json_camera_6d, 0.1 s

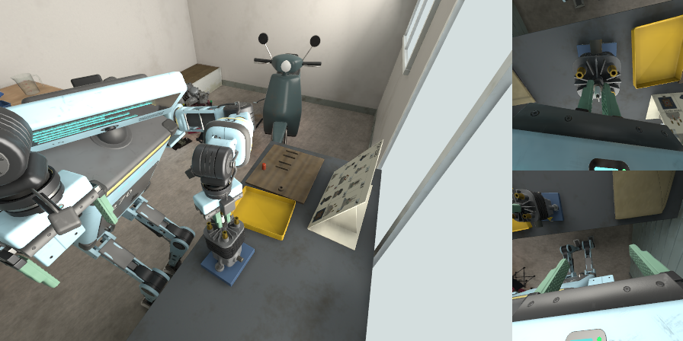R -293 126 391, 0 74 67, -33 64 -70, 110. L -91 135 628, -1 74 67, 75 -44 49, 16. Base. Camera 1484, 0 -74 -67
{"right": {"position": [-0.293, 0.126, 0.391], "rotation": [0.946, 0.222, -0.238, -0.326, 0.636, -0.700], "gripper": 0.110}, "left": {"position": [-0.091, 0.135, 0.628], "rotation": [-0.662, -0.507, 0.551, 0.749, -0.443, 0.493], "gripper": 0.016}, "base": [0.000, 0.000, 0.000]}

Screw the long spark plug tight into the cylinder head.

{"right": {"position": [-0.292, 0.126, 0.391], "rotation": [0.946, 0.222, -0.238, -0.326, 0.635, -0.700], "gripper": 0.110}, "left": {"position": [-0.090, 0.134, 0.628], "rotation": [-0.334, -0.636, 0.695, 0.943, -0.222, 0.250], "gripper": 0.013}, "base": [0.000, 0.000, 0.000]}
